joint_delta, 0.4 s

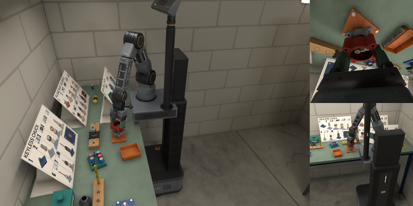R joints -51 18 136 -3 14 8, 283 271 113, 14 15 -98, -72 69 0, 66. Torso joints 583. Base. Camera 253 1312 915, -16 -83 -54, -98 19 1

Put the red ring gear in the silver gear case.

R500519500495481505490 B500500500
